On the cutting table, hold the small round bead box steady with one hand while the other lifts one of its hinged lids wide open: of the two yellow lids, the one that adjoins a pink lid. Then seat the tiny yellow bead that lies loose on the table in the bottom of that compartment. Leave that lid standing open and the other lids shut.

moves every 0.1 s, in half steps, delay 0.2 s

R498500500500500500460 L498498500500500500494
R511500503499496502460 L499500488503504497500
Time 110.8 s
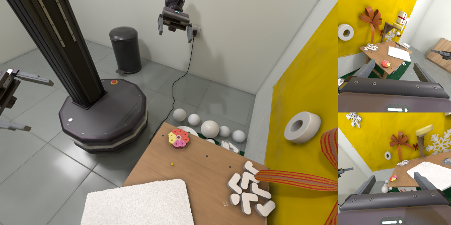C551 R423571310598518491486531406110e341485302 L506568399504525403404473489110e470493510

R531500507495492505460 L501502469509512494500
R549502507492488508500 L505504452514518490500
R562504508490482511460 L506506439519522487500
R570504510491480513460 L504508433521524487500
R573504511489480513460 L504506431521524485500
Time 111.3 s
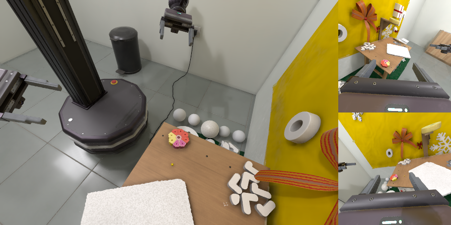C551 R433571312597524499493525403070e345483297 L507569389494535407402480499104e476497504

R573504511489480513460 L504506431521524485500
R573502511489480515460 L504506433521524487500
R573502511489480515467 L505506435521526487500
R573504511489480513500 L507506435521526487500
R573504511489480513500 L507504435521524487500
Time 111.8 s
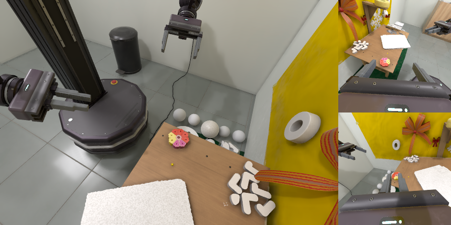C551 R454573315592537514510515402004e353482291 L508572370479555419402492520104e489503487

R571504512487478514500 L507504435521524485500
R570502510487478514500 L507506435521524485500
R570504510489480515500 L507506435521524487500
R571504512489480515500 L507506435521524487500
R571504512489480515500 L507504435519524485500
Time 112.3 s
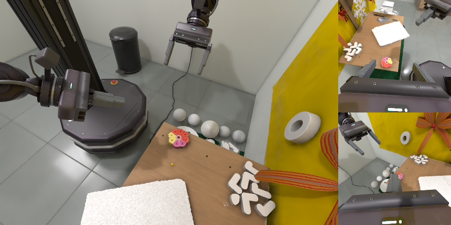C551 R475574317582550527528506404000e361489289 L510574351470573438409499542104e502502459

R568504510489482513500 L508504438519524485500
R562502510491482513500 L508504438519524487500
R549502509492484510500 L506502449518520487500
R536500506494488508500 L506500464514514490500e483452397
R520498505 L504498481507508494500e488464435
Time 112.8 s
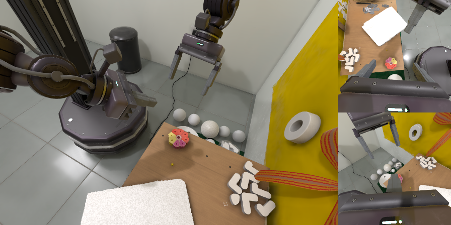C551 R493576319570562535544501410000e377498289 L513576333469586460421500561104e504491425

R507496504499498502500 L504496493
hold
hold
hold
L497498503
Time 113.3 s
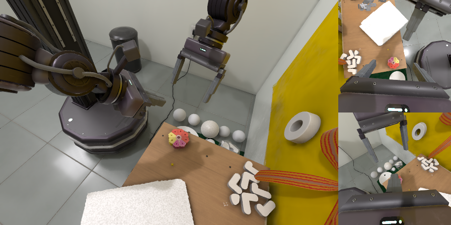C551 R496576320568564536547501412000e380499289 L514576330470588464423500564104e502487417

hold
R497498503
hold
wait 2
R499502502 L499500502
R499508502e502514501 L499508502e495510489
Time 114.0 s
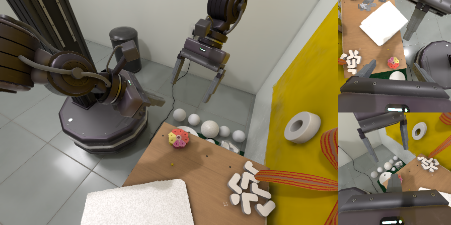C551 R496576320568564536547501411000e380499289 L514576330470588464423500564104e502487417

R499518502e502526501 L499520502e496522491
R500528502e502534501 L499528504e496530493
R500538502e504538501 L499536502e496534491
R499546502e505544503 L497546503e493540487
R500542502e505544503 L499542502e493540489
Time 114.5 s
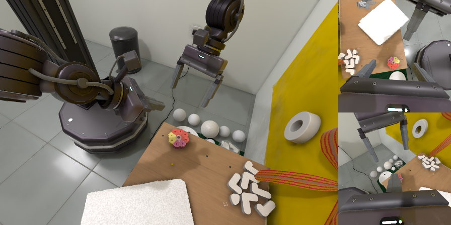C551 R496583320568564536546501411000e380506289 L514583330470588464423500564104e502493416

R500536502e504540501 L499536502e496536491
R499536502e502538500 L497536503e496536493
R498534500e502538500 L497534503e497536495
R500534500e502538500 L499534504e496536493
R500534502e502538500 L499534504e496536491
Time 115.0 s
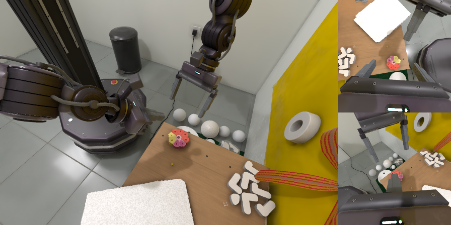C551 R496594320568564536547501411000e380517290 L513594330470588464423500564104e501504416

R499534502e502538500 L497534503e496536493
R498534500e502538500 L499534502e498534492
R500534500e502540500 L499534502e498534492
R500534502e502540500 L499532502e499536494
R499536502e502540500 L499534502e496538493
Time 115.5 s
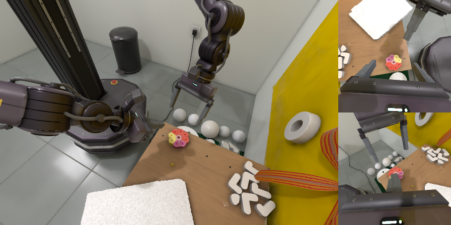C551 R496605320568564536547501411000e380527290 L514605330470588464423500564104e501514416

R499536502e502540500 L499534502e496538493
R500536500e502540500 L497536503e496538493
R500536500e502540501 L499538502e496536493
R500534502e502538500 L499534502e499536494
R499536502e502540500 L499534502e499536494
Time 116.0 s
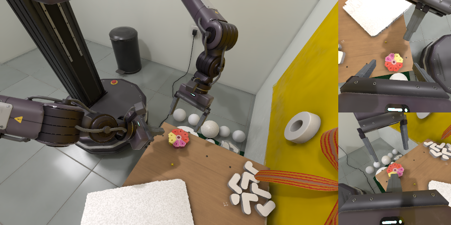C551 R496615320568564536546501411000e380538290 L514616330470588464423500564104e501525416

R499536502e502540500 L499536504e497538495
R499538502e502540501 L499536502e496538493
R500534500e502540500 L499534502e496536493
R500532500e502538500 L499532502e499536494
R499528502e500536498 L499528502e501534498
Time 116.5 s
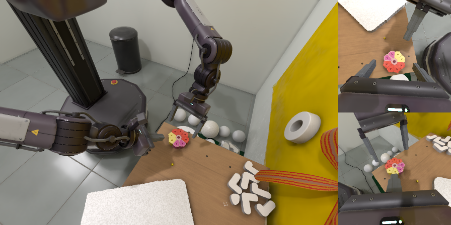C551 R496626320568564536547501411000e380549290 L514626330470588464423500564104e501536416

R499520502e500530498 L499518502e502528500
Re501516498 L499508502e500516498
hold
R500500502
hold
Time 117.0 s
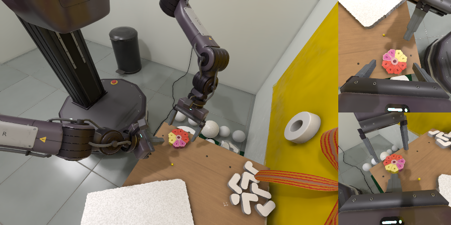C551 R496630320568564536547500411000e380554289 L514631330470588464423500564104e502542417

hold
R500504502 L496502501
R506518507 L493518498
R513532509 L492534492e477502464
R513534509 L489534490e478502460
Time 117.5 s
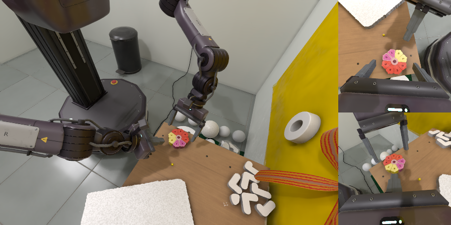C551 R496632321568564536547501411000e381556290 L513632330470588464423500564104e501542415

R510528506 L492526492e479502466
R505522505 L493524496e478504468
R503518505 L495520497e476506471
R502510501 L496512499e481504480
R500502500 L496502501e491502490
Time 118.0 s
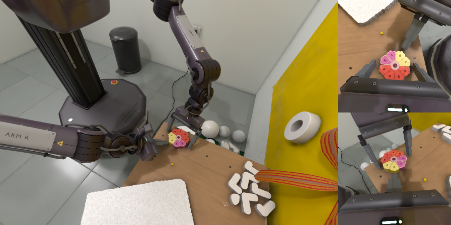C551 R499640322568564536547501412000e385560293 L511641327469588464423500564104e495543407

Le497502495
L497498503500500500471
hold
hold
hold
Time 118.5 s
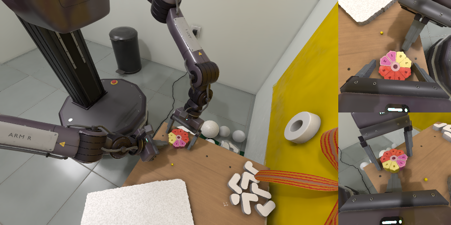C551 R499641322568564536547501411000e385561293 L511641327470588464423500564104e494543407

hold
hold
hold
hold
hold
L497502505
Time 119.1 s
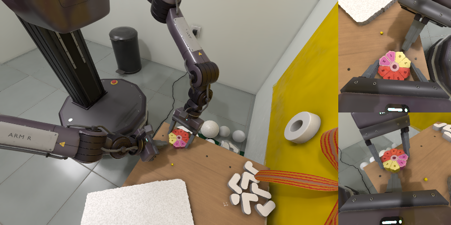C551 R499641322568564536547501411000e385561293 L511641327470588464423500564082e494543407

L497506505500500500504e494502491
R500500502 L497512505e489502488
L497516505e486506487
Le487508489
hold
hold
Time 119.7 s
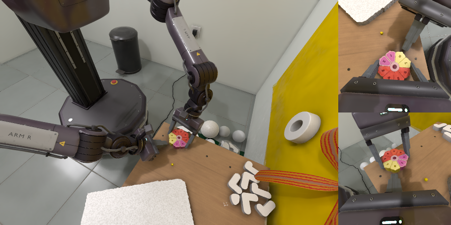C551 R499641322568564536547500411000e385561293 L511641327469588464423500564082e494543405

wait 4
R502498500
L497516505
hold
hold
R507498502
R514498505
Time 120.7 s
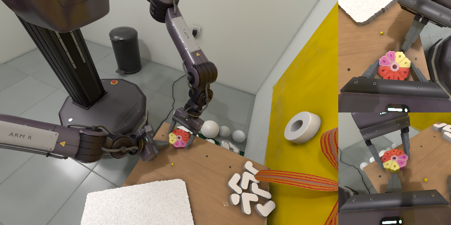C551 R499641322568564536547500411000e385561293 L511641326469588464423500564082e494543405

R514498505
R509498504500502500500
R507494504
R507490504
R510488506 L497516505501500498500
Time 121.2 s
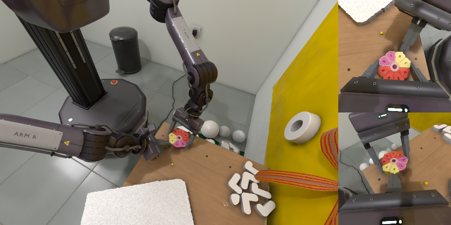C551 R502641323568565535546501411000e387562294 L511641326469588464424500564082e494543405

R512484507
R515478509
R510482506
R512482507 L493514506
R515482509 L493512506
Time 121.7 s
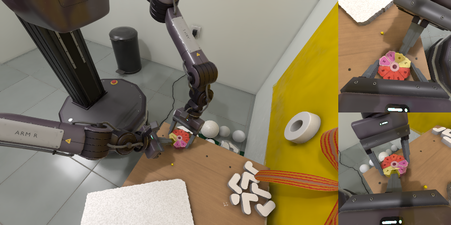C551 R504637324568564535546500411000e388561294 L512641326469588464424500565082e493543405

R519486512 L495508505e506502507
R519490512 L495506505e506498509
R512494507
hold
hold
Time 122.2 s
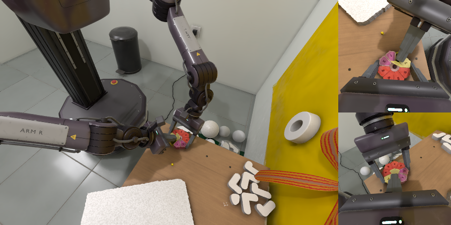C551 R509634326568564535546501411000e391562294 L512641326470588464423500564082e496542407

hold
hold
hold
R499500502
hold
hold
L495506505
hold
L499498502500500500500
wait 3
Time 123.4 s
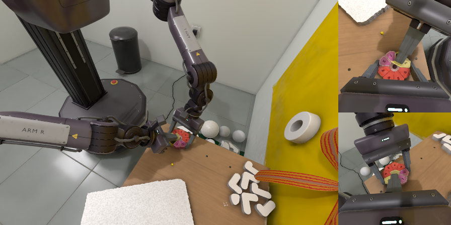C551 R508634326568564535546501411000e391562294 L512641326469588464423500564082e496542407

L499498502500500500522
hold
hold
hold
hold
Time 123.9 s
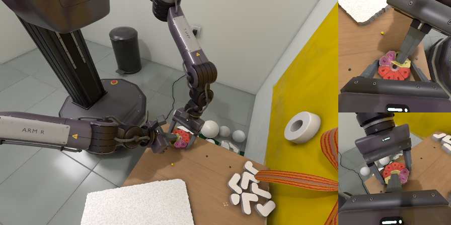C551 R508634326568564535546501411000e391562294 L512641326469588464424500564102e495542406

hold
R498498500 L497496505
R488482495499504502500 L498488507
R478462487498510507524 L498476507
R472452478497516511500 L498458507
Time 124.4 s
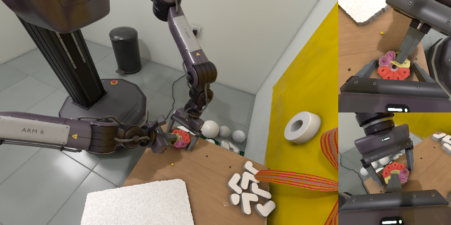C551 R507633326568565534545501411000e390561293 L511641326469588464424500565104e497541408

R472454470497522515500 L498442507
R485470465498526517500 L501436512
R498492466496526519500 L505436519
R506502466496526519500 L510450533500492500500
R506504466496526519500 L513466546500482500500
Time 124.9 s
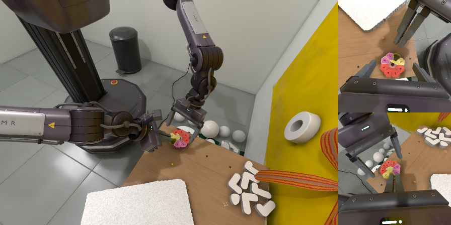C551 R503624317563575519525503403019e386556289 L512626329470588464423500564104e506534418

R506504466496526519500 L516478558500478500500
R506504464496526517500 L517486562500478500500
R506504464496526517500 L518490564500480500500
R504506466496526519500 L518490564500480502500
R504522472498522517500 L517492560500480502500
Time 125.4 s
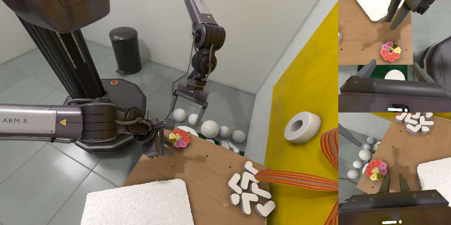C551 R504626307551586502499503400024e394558290 L517620344478588459413501548104e514533441

R501542479497516513500 L515492552500484500500
R499548488498510507500 L512494540500488500500
R499540496 L507496529500490500500
R498526500 L504498517
R500508502
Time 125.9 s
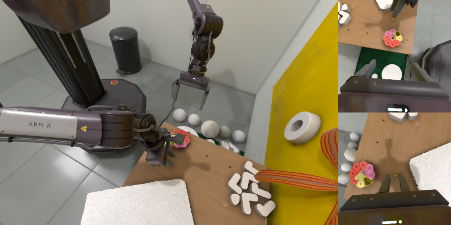C551 R505636302542591494485500401024e401561293 L520618357484588456406500535104e514533456

hold
L498498500
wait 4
R498496500 L499498502
hold
hold
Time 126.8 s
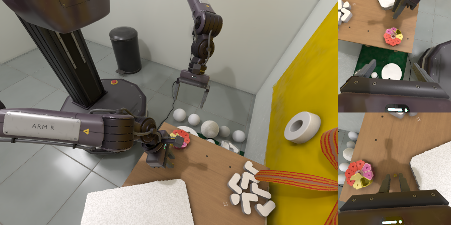C551 R505637302542590494485500401024e401561293 L521618358484588456406500535104e514533457

hold
R504510501
R508520500
R510522500 L500498500
R510518498
R506510499
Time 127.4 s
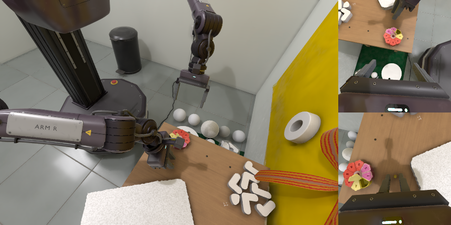C551 R506640302542590494485500401024e402562295 L521618358484588456406500535104e514533457

hold
hold
R498500500500500500483
hold
hold
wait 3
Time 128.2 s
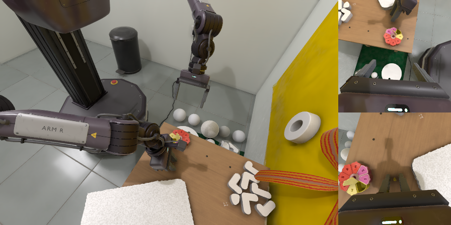C551 R508642301542590494485500401022e403562295 L521618358484588456406500535104e514533457

hold
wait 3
R499474504500490500500
R498452509500482500500
R500446516500474500500
R497456530500468500500
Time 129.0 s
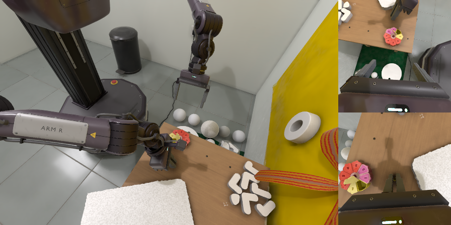C551 R507638302543590496490500400008e403560293 L521618358484588456406500535104e514533457

R495472540500468500500
R495488547500468500500
R496496550500466500500e510506506
R494500553500466500500
R494500551500468500500
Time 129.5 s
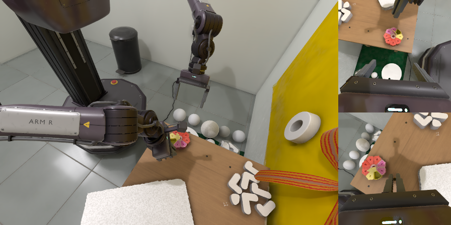C551 R506631312542590508520500402008e404558292 L521618358484588456406500535104e514533457

R495500547500470500500
R501508537502478500500
R508514523500488500500
R505510511
R501502504
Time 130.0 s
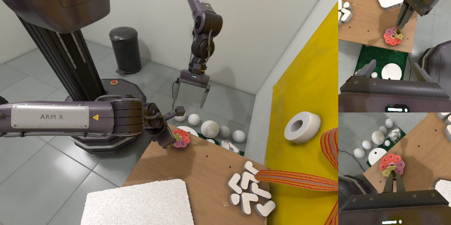C551 R506632324538590519545500411008e407559293 L521618358484588456406500535104e514533457

R498500500500500500500
hold
R500498500
R502502501
R503506503
R503508503
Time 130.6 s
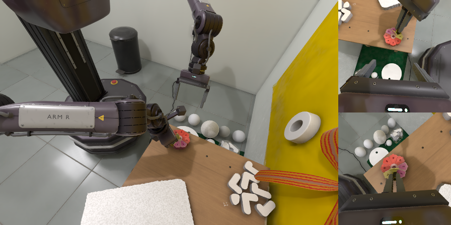C551 R507633324538590519546500411008e408560294 L521618358484588456406500535104e514533457

R503510503
R503510505
R503508503500500500504
hold
hold
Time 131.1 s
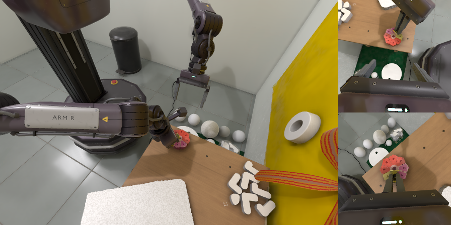C551 R508636325538591520546500411008e409561295 L521618358484588456406500535104e514533457

R500498502
hold
hold
R498498500
hold
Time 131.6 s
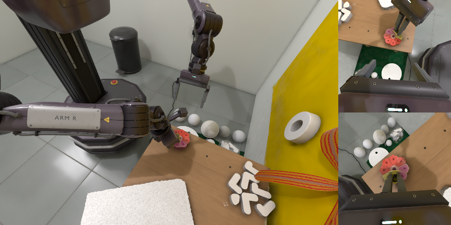C551 R508637325538591519546500411012e409561295 L521618358484588456406500535104e514533457

hold
hold
R496478499
R491454496500500500533
R481438490
R472432488
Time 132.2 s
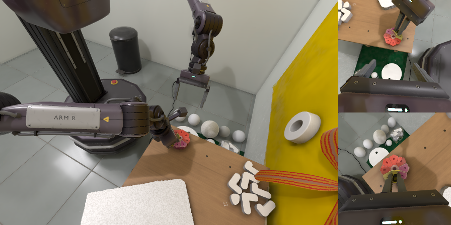C551 R508633325538590519546500411012e408559294 L521618358484588456406500535104e514533457

R463438482
R458450479
R462464480
R472474486
R484488494
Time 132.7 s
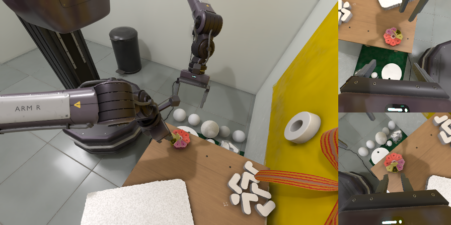C551 R498618320538590519546500411045e400553287 L521618358484588456406500535104e514533457

hold
hold
R500498502
hold
hold
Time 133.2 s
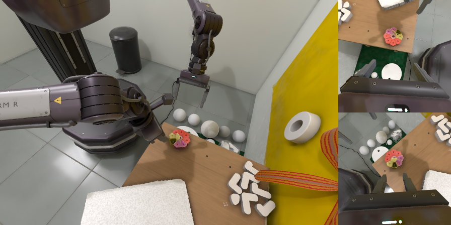C551 R496615319538591520546500411045e398552286 L521618358484588456406500535104e514533457

hold
hold
hold
hold
hold
